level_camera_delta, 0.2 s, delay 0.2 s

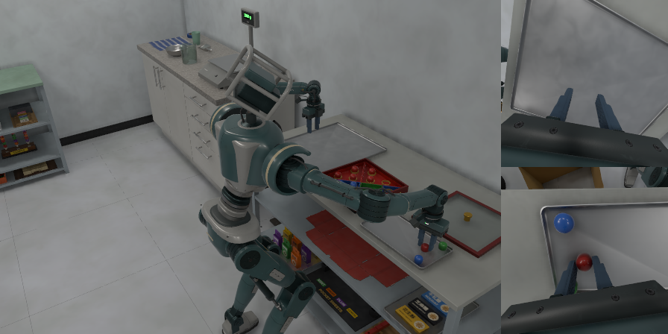R 573 1090 1219, 0 100 -2, -68 1 73, 29. L 260 986 1961, 1 100 0, 75 -1 66, 43. Base. Camera 1118, -2 52 85, 100 5 0

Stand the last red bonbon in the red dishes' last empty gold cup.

R500492500500500500497 B500500500
